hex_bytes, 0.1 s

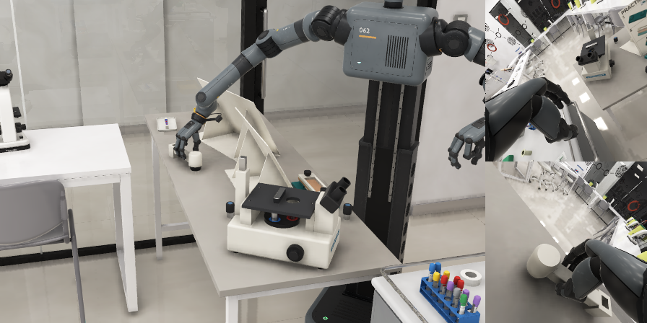R -201 1012 2446, 0 100 -1, -81 0 -59, 33, tips 17 23 123, 26 72 125, 6 73 124, -13 40 66. L 638 707 1691, -1 100 1, 94 1 34, 45, tips 17 -16 123, 26 -78 125, 6 -78 124, -13 -40 67. Base. Camera 1059, 1 39 92, 100 -2 0

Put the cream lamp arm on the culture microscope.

800800800800800800DA18017EE80B80080080080080080080080080E800800800800800800871800800800800800800800800800800800800800800800
